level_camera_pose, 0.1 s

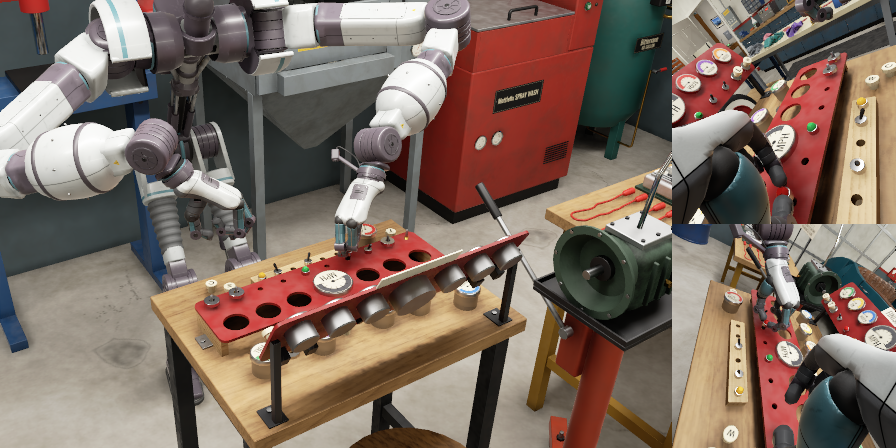R -215 826 1305, 0 100 0, 100 0 5, 15, tips 24 33 133, 26 83 136, 9 54 93. L 54 919 1411, -2 100 -10, 30 10 95, 4, tips 24 -40 133, 28 -72 136, 9 -55 79. Base. Camera 1806, 1 51 86, 100 -3 0
R446706576500600500600500505015t500500500i500500500m500500500 L513730603498600490530510595004t500500500i500500500m500500500 B500500500

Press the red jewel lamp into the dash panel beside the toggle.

Rt500500499i500499499m500501500 L513731603498600490530510595000t501491496i501508496
